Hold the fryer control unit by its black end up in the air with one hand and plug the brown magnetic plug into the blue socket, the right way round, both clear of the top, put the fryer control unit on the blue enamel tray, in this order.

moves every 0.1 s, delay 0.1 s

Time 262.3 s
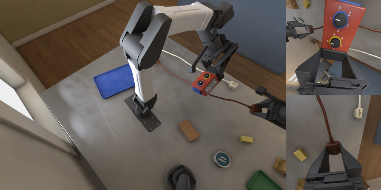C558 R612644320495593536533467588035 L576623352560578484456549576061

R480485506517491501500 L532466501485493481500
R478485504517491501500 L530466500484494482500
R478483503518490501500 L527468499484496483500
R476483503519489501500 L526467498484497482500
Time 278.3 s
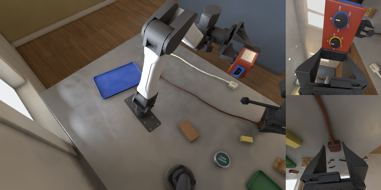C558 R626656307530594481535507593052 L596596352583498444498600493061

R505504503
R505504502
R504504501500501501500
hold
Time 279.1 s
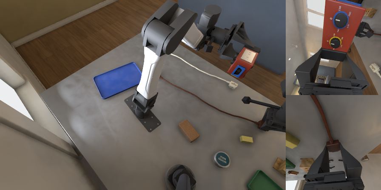C558 R628656307529594482537506593035 L596596352583498444498600493061

R501504500499500501490
R501503500499500500490
R501502500500501500500
R502494500
R501485500501500500500
R501476500
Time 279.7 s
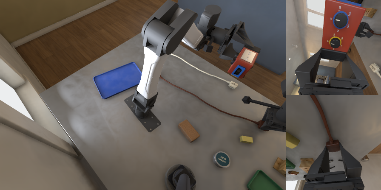C558 R628656307529594482537507593035 L596596352583498444498600493061

R501471501
R502470502
R502474502
R501482501
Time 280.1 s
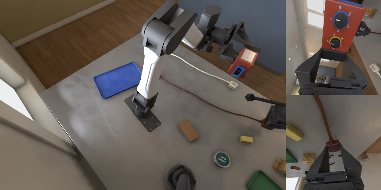C558 R628649307529594481537508593035 L596596352583498444498600493061

hold
R502490502
hold
hold
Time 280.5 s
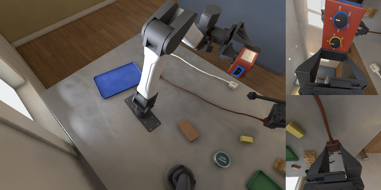C558 R628647307529594481537508593035 L596596352583498444498600493061

L499487501
R500492502
R494493504504498501500 L500485503501498498500
R487493507507497502500 L502484505501497497500
R477491510511495504500 L503482507501496496500
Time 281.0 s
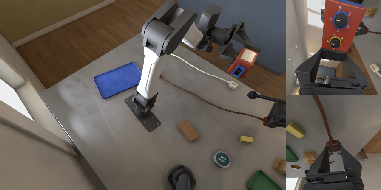C558 R627646308528595484536505593035 L596596352583498444498600493061

R469489514514492506500 L504480508501496496500
R465488516517490508500 L504481509501495497500
R464488516518490508500 L504482509501495497500
R465488513518490508500 L504483507500495497500
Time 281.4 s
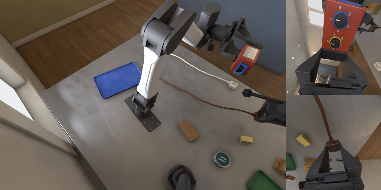C558 R616644313521598504527491596035 L598594354585497447501600495061

R466488513519490508500 L505481505
R468487512519490508500 L505482502501497496500
R468486511519490508500 L505484500
R468486510519489507500 L505488499500497497500
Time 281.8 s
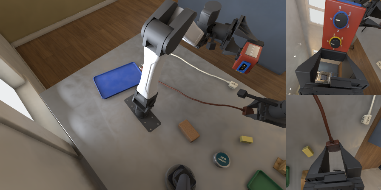C558 R604642317509596528517471594035 L599592355586495449503600495061

R469486509520489507500 L505491497499497498500
R471485508520489507500 L505494497
R473483506520489507500 L505496497499498499500
R474482504520489506500 L505497497
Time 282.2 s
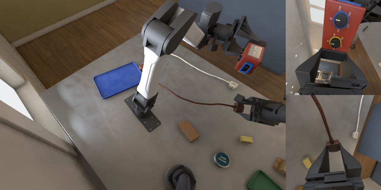C558 R594639320496587550509451586035 L600593354587494451504600495061

R474482501521489506500 L506499496
R475482500521489506500 L506501494499498499500
R476481498521489505500 L506502493
R480480497521490505500 L505502491500499499500
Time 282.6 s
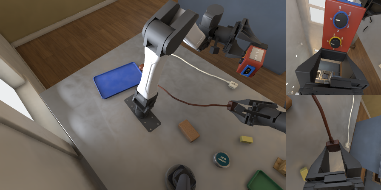C558 R586635321484573566504433574035 L601594353587494451504600496061

R483480495521490505500 L505502490
R485481492521491504500 L504504489500500498500
R486480490521491504500 L504505488
R488479487521491503500 L503506485500500499500
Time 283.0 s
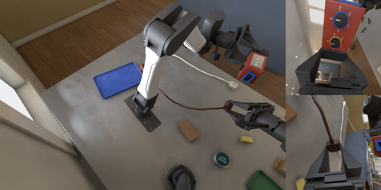C558 R580629319470550581501415553035 L603598348586494450505600497061

R489479485521491503500 L503506483500501499500
R490479482521491502500 L501507481500502499500
R491481479521491502500 L500508480500502499500
R493483477521491501500 L500511477501502500500
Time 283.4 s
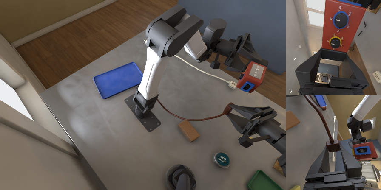C558 R576624313460527587499404529035 L603603341585495447504600497061

R493485474520491501500 L499513474501503500500
R495486475518492500500 L497513472501503500500
R497489477515493500500 L495513473501503500500
R500492485511495500500 L495509478501503499500
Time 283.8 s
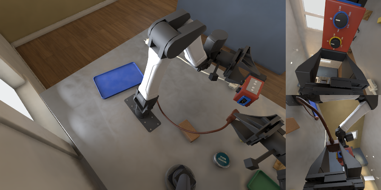C558 R574618304451504587497400503035 L602610331582498443502600499061

R502494494508496500500 L496503485
R503497500 L499497492500501498500
R503499502
hold
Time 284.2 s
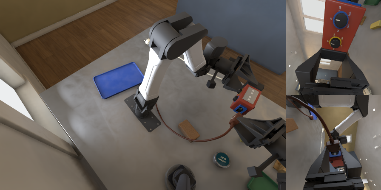C558 R575617302448498585496400495035 L600614326581499441501600500061

hold
hold
R502497504501499500500
R504498507501498500500
R505499508
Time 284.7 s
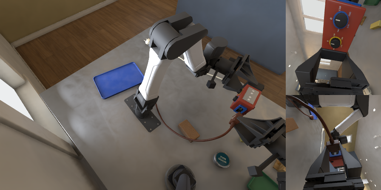C558 R575617303448497585496400495035 L600614326581499441501600500061

R505500507500498501500
R504500505
R503499504500499500500
hold
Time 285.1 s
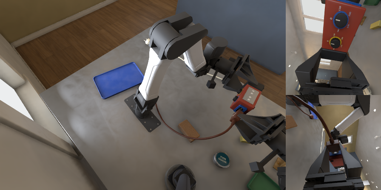C558 R577618305446498584497400495035 L600614326581499441501600500061

hold
hold
R502496502502499500500
R503495503
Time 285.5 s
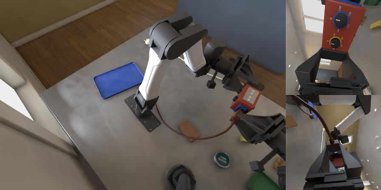C558 R577618306446498584497400496035 L600614326581499441501600500061

R503495503502500500500
R503497503502500500500
R504498503
R504498503
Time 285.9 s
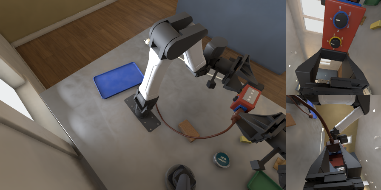C558 R578617306446497584496400494035 L600614326581499441501600500061

R502494502
R500492502 L501495499
R501496500500500501500
R502500498
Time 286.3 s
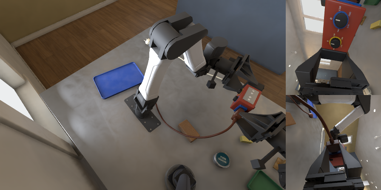C558 R578618307446497584496400495035 L600614326581499441501600500061

R501502498500500501500
hold
R502499501500501501500 L500495498499501499500
R502494503501501500500 L499495497
R505495505501502500500 L498495495499503499500
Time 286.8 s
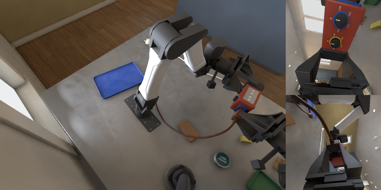C558 R578618307447497584496400494035 L600614326581499441501600500061

R510496508500504501500 L496495493499504499500
R513495511501506501500 L493495489499507499500
R518495514501508501500 L490495486500509499500
R517495513501508500500 L490496486500509499500
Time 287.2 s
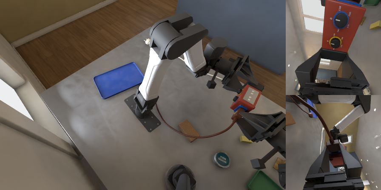C558 R579618308448498585497400495035 L600614325580499440501600499061

R516494512502508500500 L491495488
R510494508502505500500 L495494493499505499500
R504495503502501500500 L500493499499501499500
R499496499502497499500 L504493504500497498500
R494497496502494499500 L507492509500495498500
R494497496 L507492508500495498500
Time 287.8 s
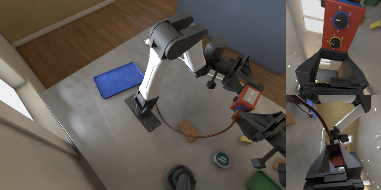C558 R579618307446498584497400496035 L601614326581499441501600500061

R495497496 L507492507
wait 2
R499498499501498500500 L504492502499498498500
R503499501501500500525 L501493499499500498500
R502499502 L501493500
L501493500499500499500
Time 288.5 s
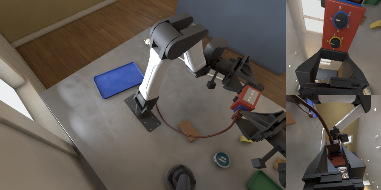C558 R579618307447498585497400495057 L600614325581499441502600500061

hold
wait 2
R502498500
R502498496
R504498490501500500500
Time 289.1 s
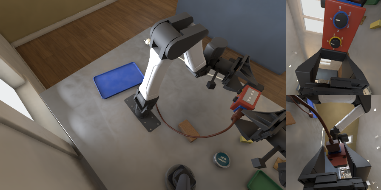C558 R579618307446498584497400495060 L600614326581499441502600501061

R507499483
R511498477 L501493502
R512498477 L500490508498497500500
R512498479 L499488516497494502500
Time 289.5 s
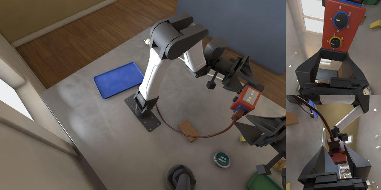C558 R582619302446498584497400496060 L600614326581499441502600501061

R510498483 L495487533495489506500
R508497487500500500500 L490487546493485509500
R506497491 L485488554491481510500
R506497492500499499500 L481490555490480511500
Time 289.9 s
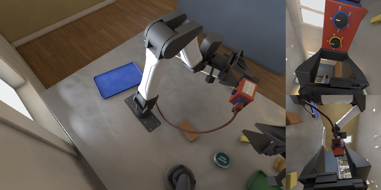C558 R586619296446498584497400495060 L599614336587504451493600496061

R505498493 L478491553489480511500
R505498493 L475492552488479511500
R504498494 L473493549489479509500
R504498495 L470494546489480508500
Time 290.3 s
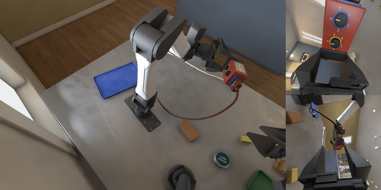C558 R588618294446498584496400495060 L591615358596515476479596479061

R503498495 L468494543489480508500
R503499494 L465493542488479507500
R503499494 L464490540490479505500
R503499494499499500500 L464488538491479504500
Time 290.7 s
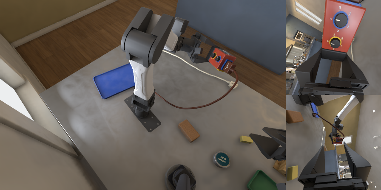C558 R589617293446498584496400495060 L578618376596529502475587458061

R503498494 L461489536491479504500
R503498495 L458490535490479504500
R502498496 L457490531491479503500
R502499496 L457489527492480502500
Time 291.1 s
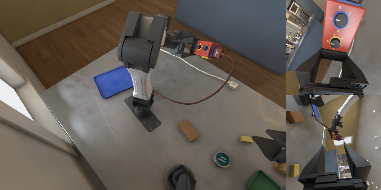C558 R590617291445498583496400496060 L561622391587543526480577439061

R502499496 L456490523492479502500
R502499495 L454491520492479502500
R501499495499499500500 L452492516492478502500
R501499495 L450492514492478502500
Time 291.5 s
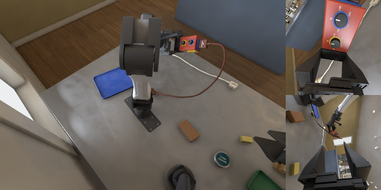C558 R591616290445498584496400495060 L545626399573555541491566426061

R501499495 L450492511492478501500
R502498496 L449493508492478501500
R502499496 L449494503492478501500
R501499496 L450493500492478502500
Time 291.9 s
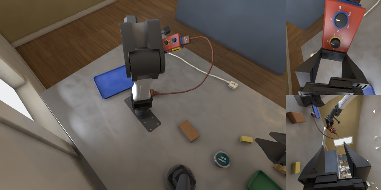C558 R592616289444499583496400496060 L521633401549572550513550415061

R501499496500499500500 L452492496493478502500
R500500496 L452491494493478502500
R500499496 L452493489492479502500
R501499496 L453493486492479502500
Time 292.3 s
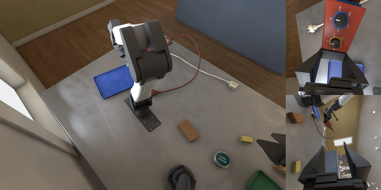C558 R592616288444499583496400496060 L500637397526585546536536414061

L456494481492479502500
R500499496499499500500 L458493477491479503500
R500499496 L461493472490479503500
R501499496 L462492469490479503500
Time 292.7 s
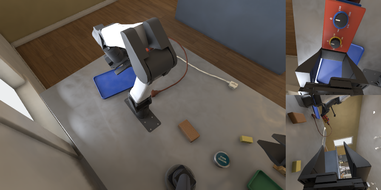C558 R593616288444499583496400496060 L483641387510593534556523420061

R501499497 L467493466490479502500
R500499497 L471493466490480501500
R500499497 L478493470491484501500
L485493479494488500500
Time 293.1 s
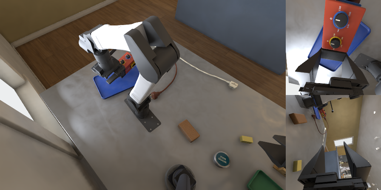C558 R593615287443499582496400496060 L468643368498599510577508437061

L492494492499493499500
hold
hold
hold
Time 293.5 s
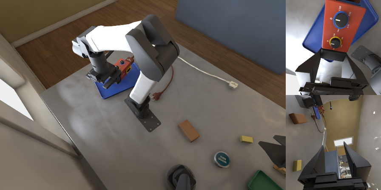C558 R593615286443499582496400496060 L464643361497600500583503445061

L499492507
L500495508
L501499508505501501500
L502505508505501503500
L502509507505501503500
L503510507504501502500
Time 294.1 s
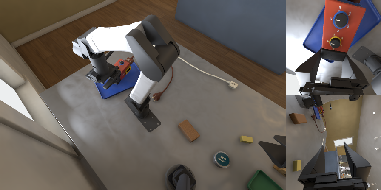C558 R593615286443499582496400496060 L464645361495600501583505444061

L502508508
L502507508
L502505507
L502505505503500499500
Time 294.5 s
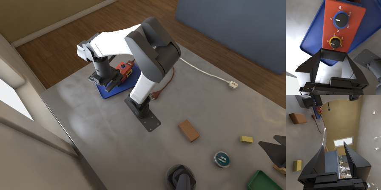C558 R593615286443499582496400496060 L464650361492600501582507444061

L503505502501500499500
L503507501
L503507500500500498500
hold
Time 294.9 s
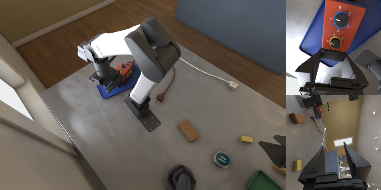C558 R593615286443499582496400496060 L464650361492600501582508444061

L504507501
hold
hold
hold
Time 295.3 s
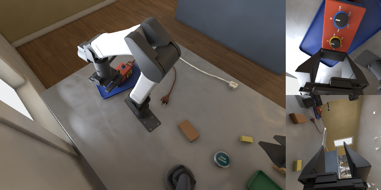C558 R593615286443499582496400496060 L464650361492600501582507444061

hold
L501503501500500500514
L500499502
hold
